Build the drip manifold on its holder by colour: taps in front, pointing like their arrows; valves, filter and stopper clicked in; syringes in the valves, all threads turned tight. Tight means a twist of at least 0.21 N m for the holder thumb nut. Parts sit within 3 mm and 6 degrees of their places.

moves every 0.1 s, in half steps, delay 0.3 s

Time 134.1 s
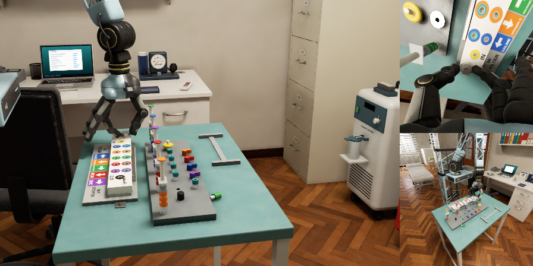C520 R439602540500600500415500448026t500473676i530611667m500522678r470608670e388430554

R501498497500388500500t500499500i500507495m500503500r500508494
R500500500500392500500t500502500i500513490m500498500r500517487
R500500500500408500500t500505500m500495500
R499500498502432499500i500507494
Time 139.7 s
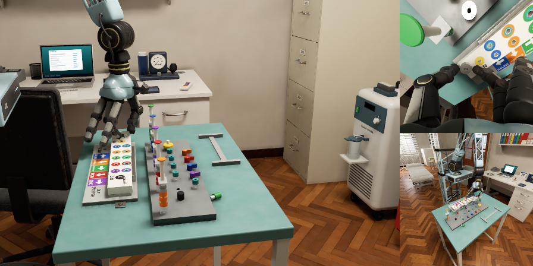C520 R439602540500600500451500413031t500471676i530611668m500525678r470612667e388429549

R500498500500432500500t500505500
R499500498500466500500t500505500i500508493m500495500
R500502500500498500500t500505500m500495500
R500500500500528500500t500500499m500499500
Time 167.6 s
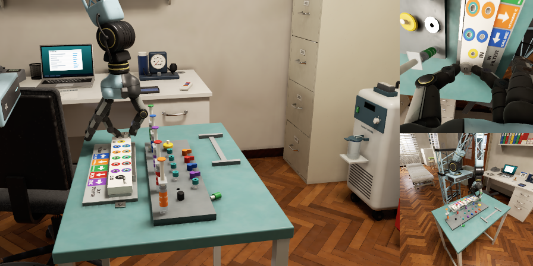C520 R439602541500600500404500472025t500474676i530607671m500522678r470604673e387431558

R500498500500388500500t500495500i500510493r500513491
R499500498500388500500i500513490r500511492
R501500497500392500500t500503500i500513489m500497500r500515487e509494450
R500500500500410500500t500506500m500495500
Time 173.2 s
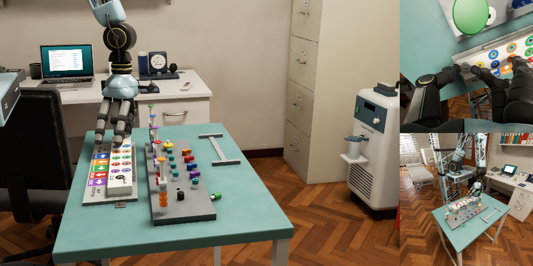C520 R439603540497600492475492403020t500476675i530603672m500519677r470603673e389431555

R502498499500528500500
R502498499500548500500
R502498499500566500500
R502498499500572500500e503508518
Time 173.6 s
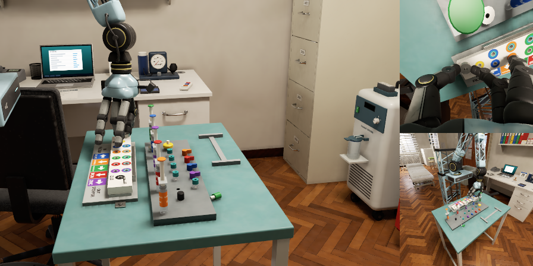C520 R439603540498600492469492405020t500476675i530599675m500519677r470600675e389431556

R501498497500572500500
R501498497500558500500
R501498497500542500500
R501498497500524500500
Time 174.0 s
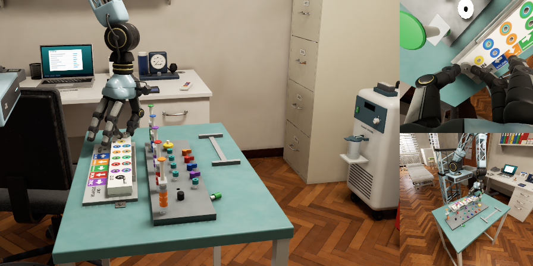C520 R439603541495600494435492425020t500476675i530598675m500519678r470600675e389432559

hold
hold
R501498497500498500500t500528488m500460478
R499498498500494500500t500510497m500485495
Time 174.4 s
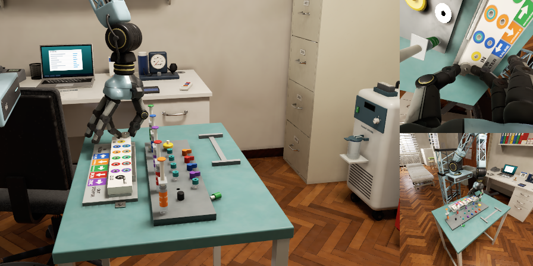C520 R439603541493600496415492448020t500476675i530598675m500519677r470600675e390433561

R499498498500484500500t500499500m500499500
R499498498500468500500m500501500
R499500498498442501500t500500499
R499500498498418501500t500500499m500500499
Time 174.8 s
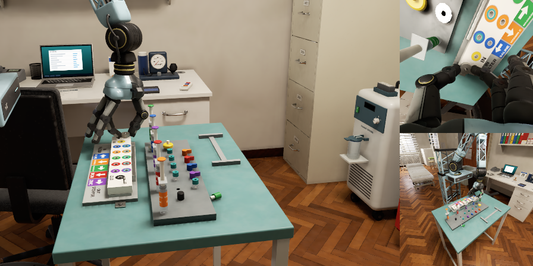C520 R439603541493600496417492445021t500475675i530598675m500520678r470600675e389433561

R497500499500406500500t500498499m500502499
R497500499500404500500t500495500i500509495m500506499r500508495
R497500499500404500500t500494501i500515491m500508500r500514491
R500500500500408500500t500495501i500519488m500505501r500515490
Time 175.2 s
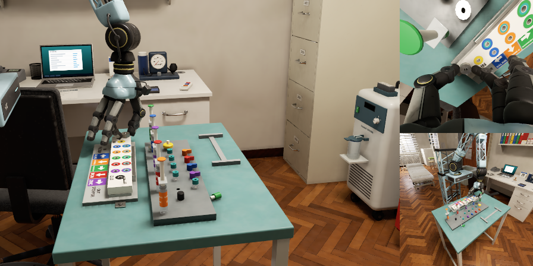C520 R439603540495600493444491418026t500473675i530598675m500522678r470600675e389432558

R501498497500424500500t500498501i500516488r500515489
R500498496500444500500t500501500i500513490m500499500r500514489
R499498498500470500500t500505500m500495500
R500500500m500495500
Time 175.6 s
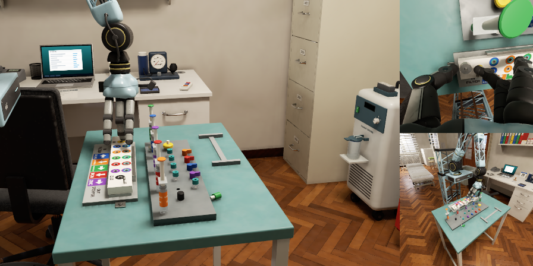C520 R439603540501600491518491402038t500468676i530615665m500528678r470613666e388429550

R500500500500502500500t500505500m500495500
R502500499500504500500t500505500m500495500
R500500500502504499500t500505500m500495500
R500500500502508499500t500499500m500495500
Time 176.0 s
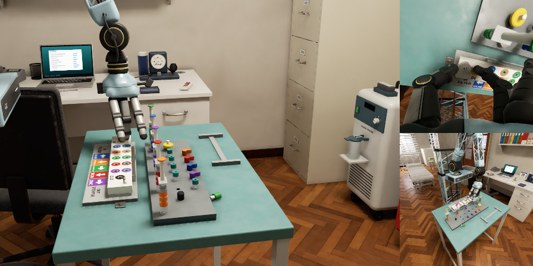C520 R439602540503600492536491407030t500471676i530624657m500524678r470625657e388429548

R502500499500530500500t500501499m500498499
R503500501500548500500t500515495i500496503m500479491r500496503
R501500502500538500500t500530488i500493506m500462479r500493506
Rt500537481i500492506m500450467r500493506e501500502
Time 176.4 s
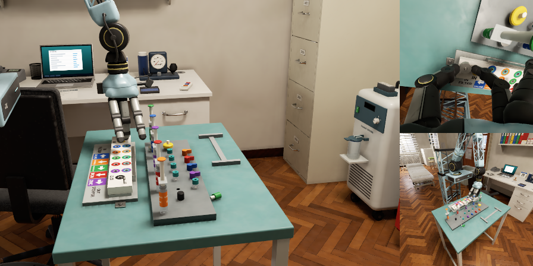C520 R439602540503600492533492406025t500473676i530625657m500521679r470625657e388429548

Rt500534483i500492506m500453470r500492506
Rt500534483i500492506m500452469r500492506
R499498498500502500500t500535482i500492505m500450467r500492506
R500498500500516500500i500492505r500492505
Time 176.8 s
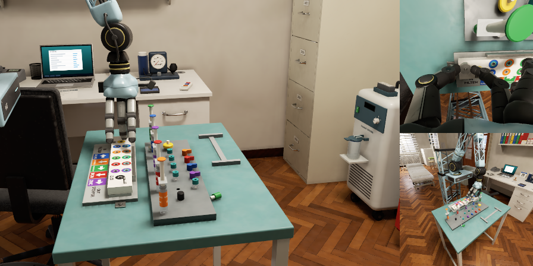C520 R439603540501600492510492401020t500475675i530619662m500519677r470619662e389430550

R500498500500530500500i500492505r500492505
R500498500500536500500i500492504r500492505
R500498500500536500500i500492504r500492505
R500498500500524500500i500493504r500493504
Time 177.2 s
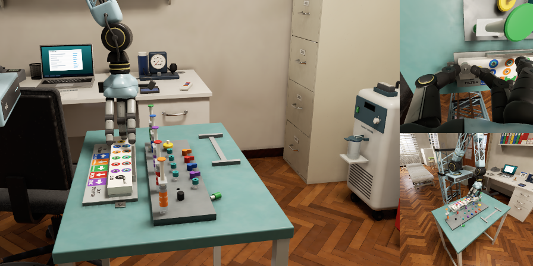C520 R439603540501600492506492400020t500476675i530609668m500519677r470610668e389430551

hold
Ri500496503
hold
Rt500527488m500460478r500499500
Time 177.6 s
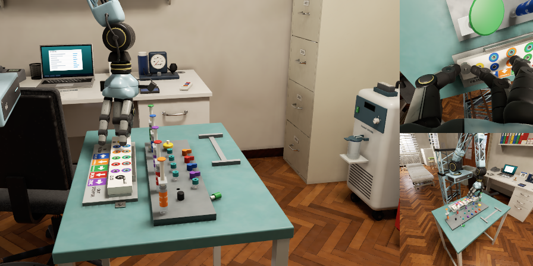C520 R439603540499600492484492402020t500476675i530600673m500519677r470600674e389430553

Rt500509497i500500499m500485495
Rt500499500i500502499m500499500r500501500
Rm500501500
hold
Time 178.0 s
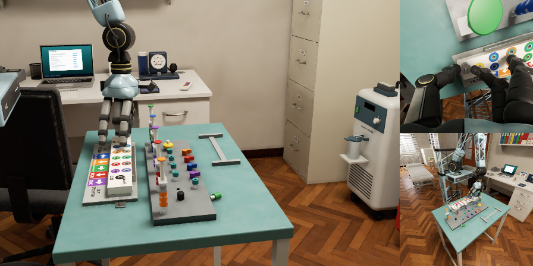C520 R439603540499600492483492402020t500476675i530596676m500519677r470598675e389430554

Rt500500499m500500499
Rt500498499m500502499
Rt500495500i500508495m500506500r500508495
Rt500494501i500516490m500507500r500513492
Rt500496501i500518489m500505500r500514491
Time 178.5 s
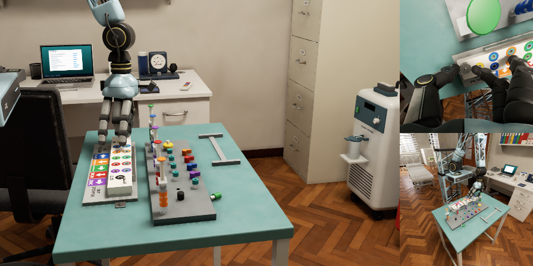C520 R439602540499600492483492402025t500473675i530598675m500522678r470599675e389430554

Rt500499500i500517488m500502500r500514490
R500492500t500501500i500511491r500512491
R500484500t500500501i500507494m500501500r500510492
R499480498t500499500r500506494
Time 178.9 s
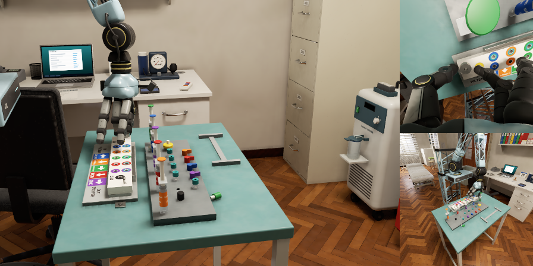C520 R439602540499600492483492402036t500468676i530615665m500528678r470612667e389430554

R501474497t500499500i500503498r500503497
R509450496499494503500r500503497
R522424492500484504500
R546406481501470508500
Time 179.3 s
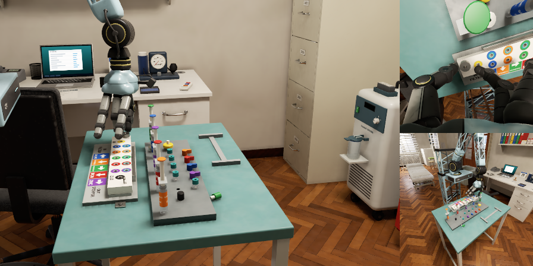C520 R439599540499600492483492402037t500468676i530624658m500529678r470622660e386429553

R569404472502460512500r500505496
R584412467500454513500
R590430466500452513500r500503498
R590464466499452513500
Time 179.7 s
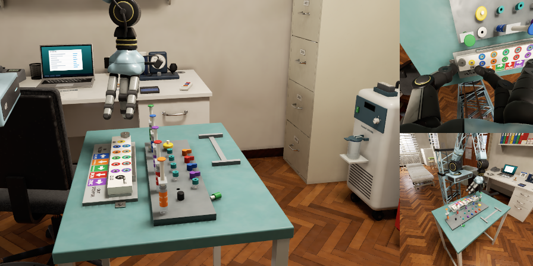C520 R446583538496600492498492400038t500468676i530625657m500529678r470622660e377424547

R588502467499454513500
R570542476498462511500
R547570482498472507500
R522590492499482503500
